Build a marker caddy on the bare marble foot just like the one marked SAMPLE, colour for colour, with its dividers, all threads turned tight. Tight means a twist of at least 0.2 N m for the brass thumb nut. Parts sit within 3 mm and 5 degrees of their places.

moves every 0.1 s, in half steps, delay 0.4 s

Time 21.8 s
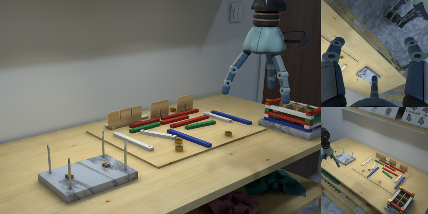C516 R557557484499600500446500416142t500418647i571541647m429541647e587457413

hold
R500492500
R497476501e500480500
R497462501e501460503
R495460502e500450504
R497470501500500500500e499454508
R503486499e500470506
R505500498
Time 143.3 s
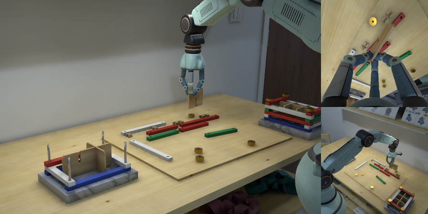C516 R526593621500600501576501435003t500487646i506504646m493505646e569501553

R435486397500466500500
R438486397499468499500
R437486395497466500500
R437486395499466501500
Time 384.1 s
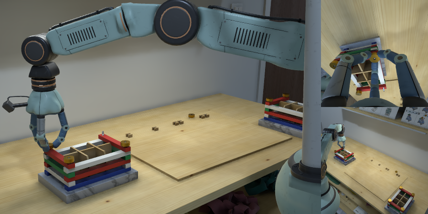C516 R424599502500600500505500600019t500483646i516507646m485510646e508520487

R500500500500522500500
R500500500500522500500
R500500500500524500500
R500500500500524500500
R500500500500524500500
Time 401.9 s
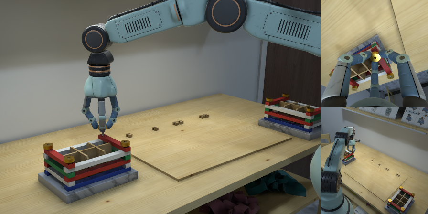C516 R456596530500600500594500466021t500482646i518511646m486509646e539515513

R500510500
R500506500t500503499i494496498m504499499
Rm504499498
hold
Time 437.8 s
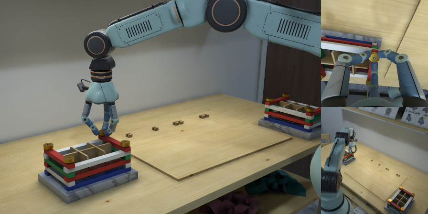C516 R457599530500600500595500532020t500482645i516507645m485509645e539515514

hold
hold
hold
Rt500513494i481493490m515488490
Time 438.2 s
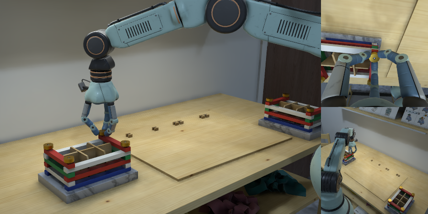C516 R457599530500600500596500529019t500482645i516507645m485509645e539515514

Rt500506497i490498496m506493496
Rt500499500i500501500m499500500
Rt500497500i502502500m498501500
Rm498501500
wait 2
Rt500501500
R500498500
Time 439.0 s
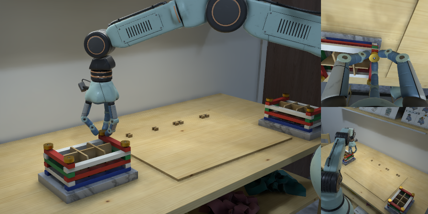C516 R457599530500600500596500530024t500479645i518508645m484510645e539515514

R500488500
R500476500
R500470500
R500472500t500498501i502501501m498501501
R500480500t500497501i502502501m497501501
Rt500497501i503503501m496502501
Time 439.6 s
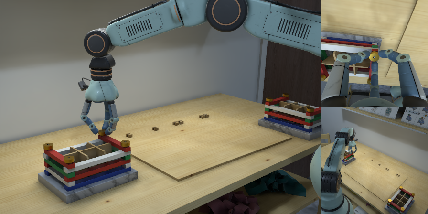C516 R457598530500600500596500529025t500479645i518509645m483511645e539515514

R500498500t500497501i502502501m497501501
Rm498501501
Rt500501501i499500501m500500501
R508490500501496499500t500505500i496499500m503498500
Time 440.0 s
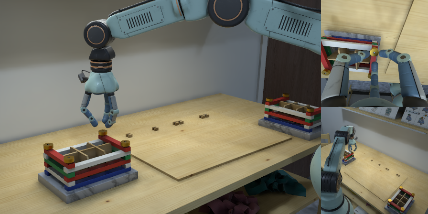C516 R457592530499600500596501529028t500477646i520510646m481511646e540512513

R523476502501488499500i496498500m504498500
R550474506500474500500t500506500i496498500m504497500
R579486510499460499500t500505500i496498500m504498500
R603500511499450499500t500505500i496498500m504498500
R615510511499444499500t500505500i496498500m504498500
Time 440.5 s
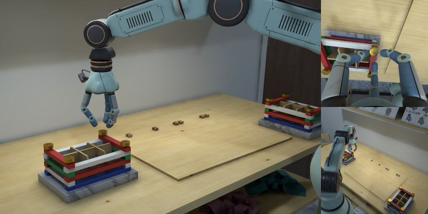C516 R457592530500600500595500530031t500477647i520512647m479512647e540511513

R619518512499442499500t500505500i496497500m504497500
R619522512499440499500t500505500i496497500m504497500
R618524511499440499500t500505500i496497500m504497500
R616524512500442497500t500505500i496498500m505498500
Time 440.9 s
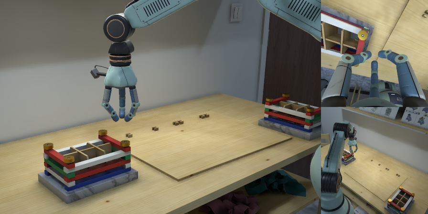C516 R473589532500600500583500556019t500484647i516509646m484509647e550491515

R618524513500442497500t500505500i495498500m505498500
R619524512500440497500t500505500i495498500m505497500
R619524512499440499500i495497500m505497500
R619524512499442499500t500502499i498498499m502498499
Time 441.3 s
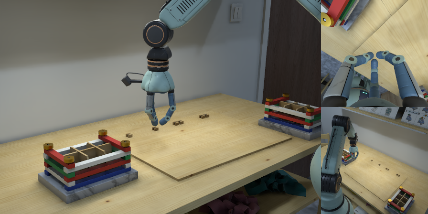C516 R502594535499600500546500589007t500491647i511506647m489506647e566473518

R616524512500442497500t500506497i494496496m506496496
R613524512500442497500t500506497i494496496m506496496
R606526511499446499500
R602528509499448499500i494496497m506496497
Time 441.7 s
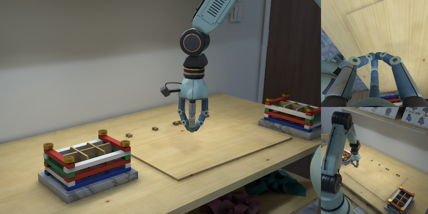C516 R525599537500600500508500600000t500494648i508505648m492505648e573467520

R594530510500452500500
R582534510501458499500
R558534506501470499500
R534534502500482500500
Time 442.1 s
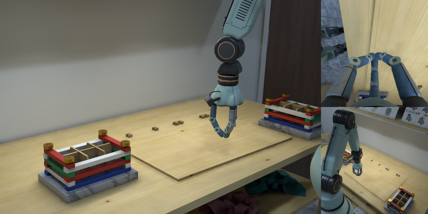C516 R550605540500600500466500594000t500494647i507505647m493505647e581464524

R516524501499492499500i495497497
Rm506497497
Rt500505498
Rm505497497
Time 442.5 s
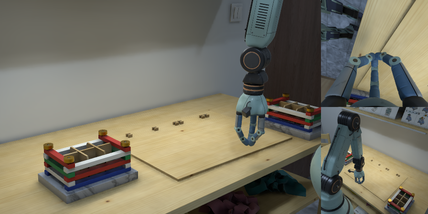C516 R567612542500600500439500579000t500494647i507505647m493505647e583465530

hold
R500506500t500504497
R500516500501500501500
R499522501
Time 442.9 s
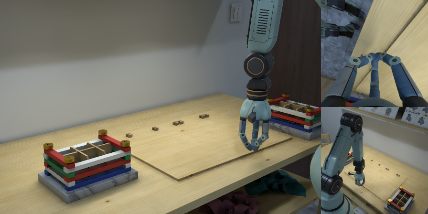C516 R569615542501600500436501577000t500494647i507505647m493505647e582468533

R500524500
R500516500
hold
Rt500504498
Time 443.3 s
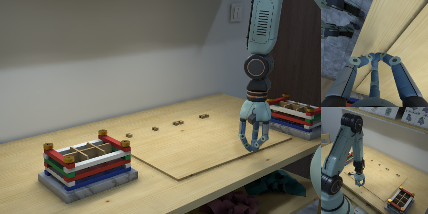C516 R569617542500600500436500577000t500494647i507505647m493505647e581469534

hold
R500500500500500500500
R500502500
R500508500
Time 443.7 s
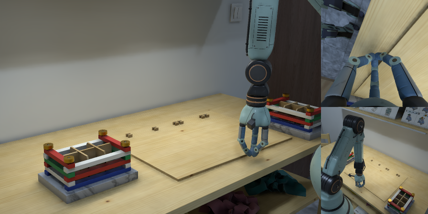C516 R569620542500600500436500577000t500494647i507505647m493505647e578472536

R500510500
R500512500500500500500i495498497m505498497
R500512500499500501500
R500510500
R501510499
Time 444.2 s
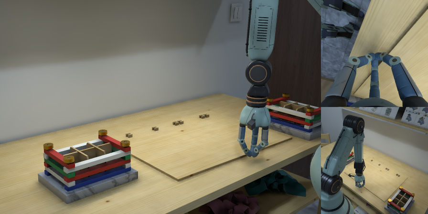C516 R569621542500600499436500577000t500494647i507505647m493505647e577473537

R503512500501500499500
R501510501
R499500499500496500500t500506497i493496496m507496496
R499500499500492500500i492495496m507495496
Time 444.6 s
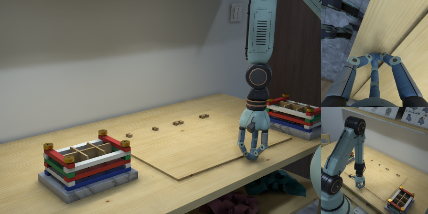C516 R569623542499600499436501577000t500494647i507505647m493505647e576475538

Rm508495496
Rt500506497
Rm508494496
Rt500507497
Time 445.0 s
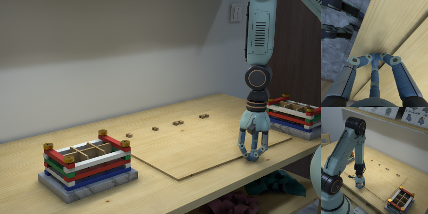C516 R569624542500600498435501576000t500494646i507505646m494505646e576476539

R499500501503492500500t500506497i493495496m507495496
R497502503504480501500t500504498i495497497m505497497
R497502506507500498500
R497500509506528497500t500505498i494496497m505497497
R495502511506524497500t500507497i492495496m508495496
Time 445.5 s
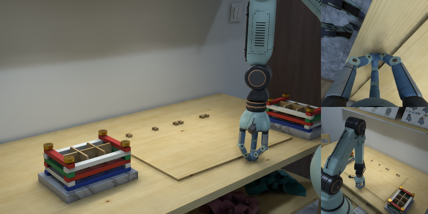C516 R569624542500600498434501575000t500494647i507505647m494505647e576476539

R496502510506510497500t500508497i491494496m508494496
R497502506
hold
hold
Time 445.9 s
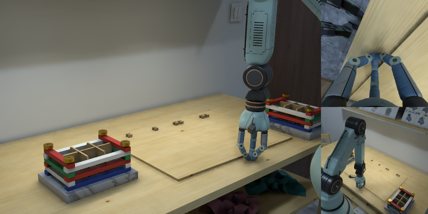C516 R568624543499600499438500578000t500494647i507505647m494505647e576476539

R497500503504500496500i492495495
hold
Rt500507496
hold
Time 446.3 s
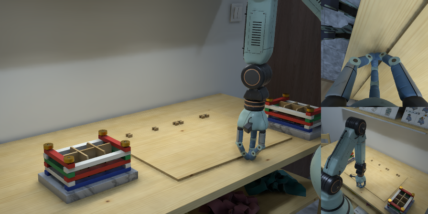C516 R568624544499600499439500580000t500494648i506504647m494504647e576476539

hold
R500500503497500500500t500508496
R497500506494500500500
R492500509
R488500513t500505498i495496497m506496497
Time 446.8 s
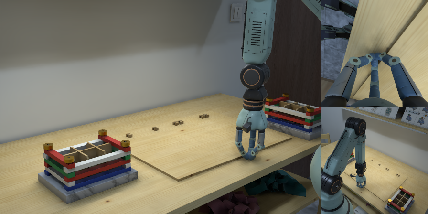C516 R568624544500600499439501580000t500494647i506504647m494504647e576476539

R483500517
R481500520t500505497i495497497m505497497
R476502527
R471502533i495500497
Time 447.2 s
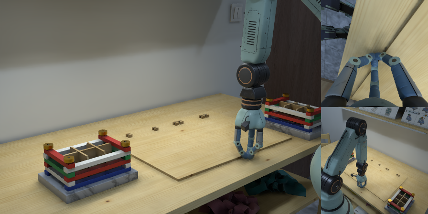C516 R567624546500600496440503580000t500494647i506504647m494504647e576476540

R474502533t500506497
R474504533m505500497
R472504532i495500498
R472504532t500506497
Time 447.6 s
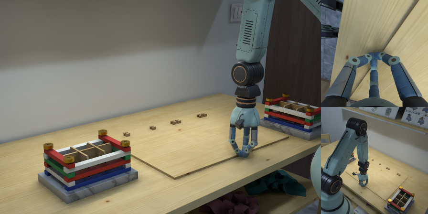C516 R562624551500600496439504579000t500492648i507502647m493502647e576477541

R474504530
R476504527
R479504524t500505497i496501498m505501498
R482504522
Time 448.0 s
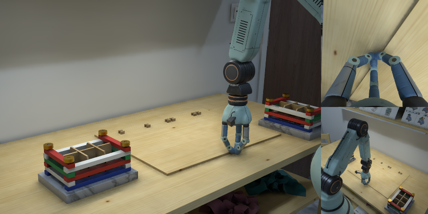C516 R558624556500600496439504579000t500492648i507502646m493502646e576478542

R488504516
R489504512m504501498
hold
Ri496502499
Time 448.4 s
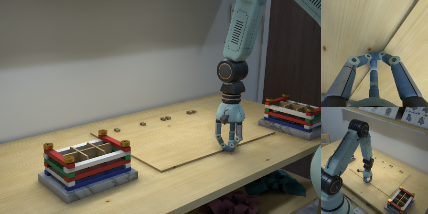C516 R554624561500600496439504579000t500492647i507502646m493502646e575480544

Rm504502499
Rt500505497
R496500504t500504497i497502499
R499482501t500497499i503506500m497506500
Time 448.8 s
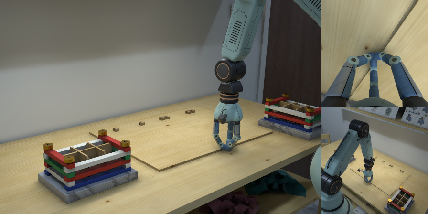C516 R553624562500600496439504579000t500491647i507501645m493502646e575481544

R501460499t500482500i515513501m485513501
R503430497503500500500t500478500i523515501m477515501
R503406497t500477500
R501390499503500500500
R500382500503500500500t500494500i505502500m495502500
R500386500
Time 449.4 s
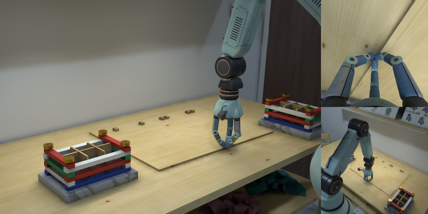C516 R553620562500600496439503580008t500488646i509507646m490507646e577477542

R500398500501500499500
R499420501t500501500
R499448501501502499500i499499500m501499500
R499476501
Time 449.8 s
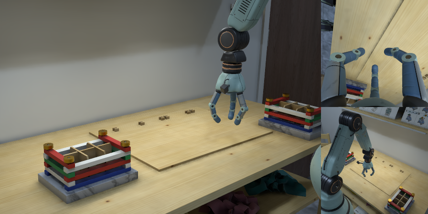C516 R553596561499600499439500579053t500465646i529518647m471518647e589462530

R500492500t500501500
hold
hold
hold
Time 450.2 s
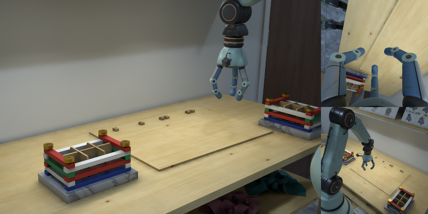C516 R553578561500600500440499580052t500466647i529518647m471518647e599454521

hold
hold
hold
hold
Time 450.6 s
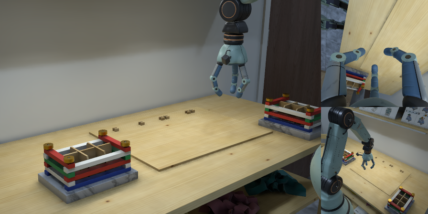C516 R553578561500600500440500580051t500467646i529517647m471517647e599454520

hold
hold
hold
hold
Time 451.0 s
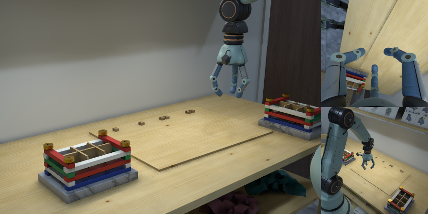C516 R553578561500600500440500580051t500467646i529517647m471517647e599454521

done
